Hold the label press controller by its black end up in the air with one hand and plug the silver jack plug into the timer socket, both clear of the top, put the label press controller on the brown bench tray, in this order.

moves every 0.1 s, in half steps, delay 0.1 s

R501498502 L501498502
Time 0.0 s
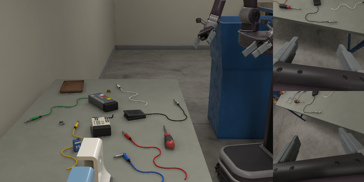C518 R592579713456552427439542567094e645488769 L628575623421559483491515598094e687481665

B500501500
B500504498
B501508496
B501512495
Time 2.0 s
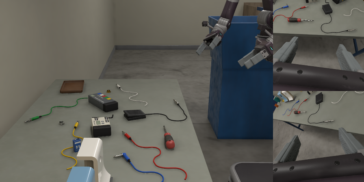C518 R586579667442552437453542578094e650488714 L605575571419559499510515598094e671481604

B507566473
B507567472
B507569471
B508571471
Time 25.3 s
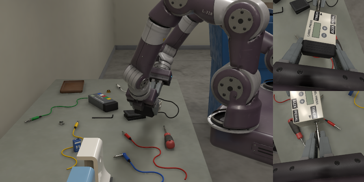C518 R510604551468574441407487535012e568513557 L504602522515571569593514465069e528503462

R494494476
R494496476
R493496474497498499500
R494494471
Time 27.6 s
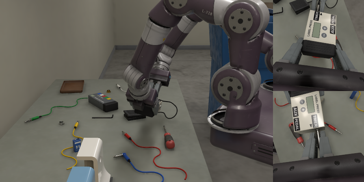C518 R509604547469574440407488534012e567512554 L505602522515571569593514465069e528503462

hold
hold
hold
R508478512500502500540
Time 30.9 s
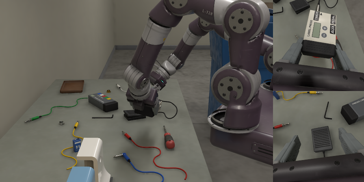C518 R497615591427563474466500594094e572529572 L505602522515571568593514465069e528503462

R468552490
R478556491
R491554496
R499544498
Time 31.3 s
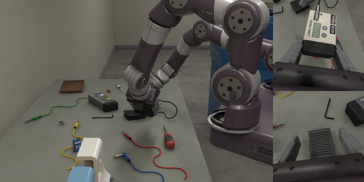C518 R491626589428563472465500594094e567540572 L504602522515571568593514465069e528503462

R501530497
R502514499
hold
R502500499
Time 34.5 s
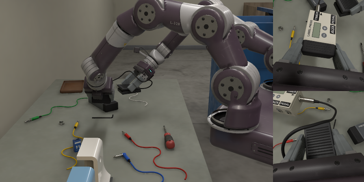C518 R483599579429564471462500593065e567520563 L461596541501566575600504495069e508513471

R460474435501494502500 L409482538507480496500
R467480449499494503500 L426484531505482497500
R478486462 L446486521505486497500
R492492480 L468490512
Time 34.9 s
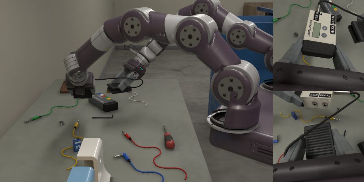C518 R474594566430563468458500591065e563517555 L443593549495564577600500506069e500521475

R503494492500498500500
hold
hold
hold
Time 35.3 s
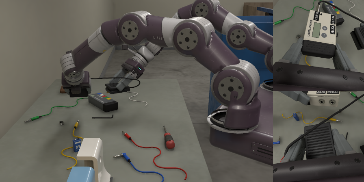C518 R473594565430564467458500591065e562517553 L441593550494563578600499508069e498524475

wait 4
Re499504503
R505498502501504502500e501500502
R505498509501514502500e503492496
R505498518500526500500e505486493
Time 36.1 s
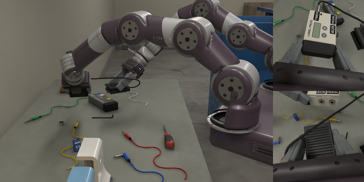C518 R473594565429563468459500591065e562517553 L440593550494563578600499508069e498524475

R505496527500536500500e507480487
R507496530501544502500e505478484
R506496533503546501500e504480482
R507498535502548499500e501484479 L504496500501498502500
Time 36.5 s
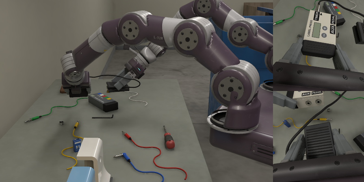C518 R473594570423563487483500599065e563513551 L440593550493563578600500510069e498524475

R508498534502548499500e498488479
R508496534502548499500e496492479 L502496499
R511498535502548499500
R509498531500544500500
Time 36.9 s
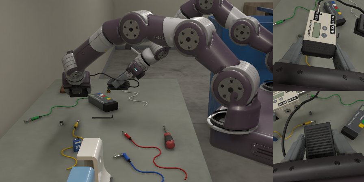C518 R474594576423563511513500599065e563509546 L440593550492563577599500510069e499523475

R510500524500534500500
R507498514502522499500
R506498508502512499500e564602462 Le496502502
Re561598466
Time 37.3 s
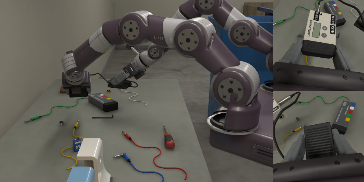C518 R475594582429564531541501591065e562510543 L440593550492563578599500510069e499524475

Re558592468
R504498500e556594469
Re558594468
Re558594468
Re557594466
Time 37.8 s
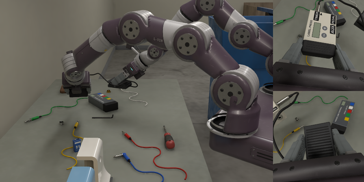C518 R475594582430564531541501591065e563510542 L440593550492563577599500510069e498523475

Re507512496
hold
Re551588469 Le495500503 B501499500
Re548582471 B504497500
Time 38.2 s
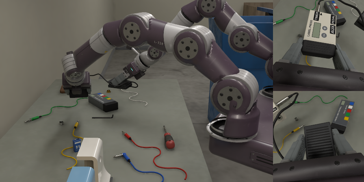C518 R475594582430564531542501591065e564512542 L440593550492563577599500510069e499525475

Re548584471 B509493501
Re548584471 B514488502
Re550584470 B520483502
Re550582470 B525478503
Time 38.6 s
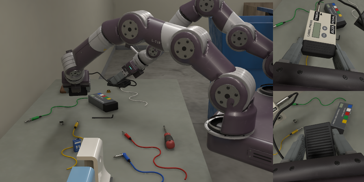C518 R474594587430564531541501591065e563512546 L439593555492563578599500511069e498524480

Re550582470 B529474503
Re550582470 B534471504
Re550582470 B538468504
Re550582470 B542464504
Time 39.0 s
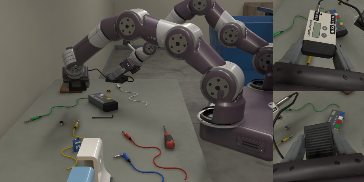C518 R470594604429564531540501591065e560512563 L436593571491563577599500512069e495524495

Re551582472 B545461505
Re551582472 B548459506
Re551582472 B550457505
Re551582472 B552455505
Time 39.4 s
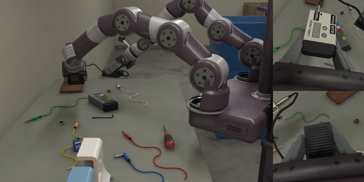C518 R464594628429564529539501592065e555512587 L430593595489563577599500513069e491524519

Re551582472 B554454506
Re551584472 B555453506
Re551584472 B555453506
Re552584473 B554454506
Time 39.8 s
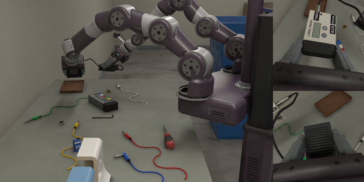C518 R457594657428564528538501593065e548512617 L423593623488563577599500515069e486524547

Re552584473 B554454506
Re550584474 B553455506
Re550584474 B550457505
Re550584474 B548459505
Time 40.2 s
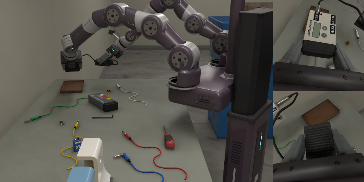C518 R449594685428564527536501593065e541512646 L416593650487563577599500517069e480523576

Re550584474 B545461505
Re550584474 B542464505
Re550584474 B539467504
Re550584474 B535470504
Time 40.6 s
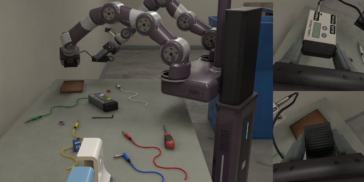C518 R442594708427564526534501594065e534511671 L409593672486563577598500518069e474523600

Re551586476 B530474503
Re551586476 B525478503
Re551586476 B520483502
Re551586476 B515487502
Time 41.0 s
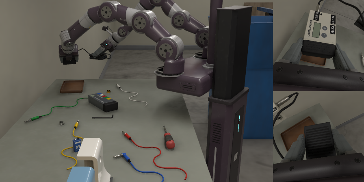C518 R437594722427564525533501594065e530511688 L405593687485563576598500519069e470523616

Re551586476 B510492501
Re551586476 B504496500
Re551586476
Re551586476
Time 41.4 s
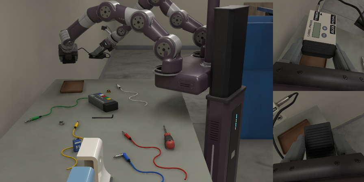C518 R436594727427564525533501594065e528511694 L404593691485563576598500519069e469523622

Re551586476
Re551586476
Re551584476
Re551584476
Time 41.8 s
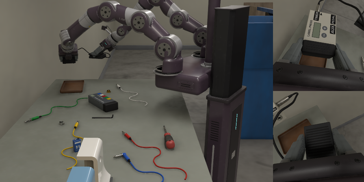C518 R436594726427564525533501594065e528512694 L404593691485563576598500519069e469524622

Re551584476
Re551584476
Re551584476
Re551584476
Re551584476
Re551584476
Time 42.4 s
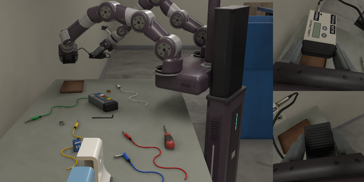C518 R436594726427564525533501594065e528512694 L404593691485563576598500519069e469524622

R504496498500500500500
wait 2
R504512500501496502500 L504512500
R505526502501494502500 L504526500
R505538502500492500500 L505536502
R507542501500490500500 L505542502
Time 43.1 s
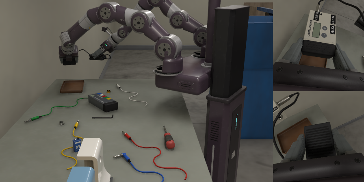C518 R436597727426563524531501595065e527513695 L404596691485563576598500519069e468525622

R507544501501488502500 L505546502500498500500
R510550502501486502500 L505550502
R510554502500486500500 L505556502
R510560502500486500500 L505560502
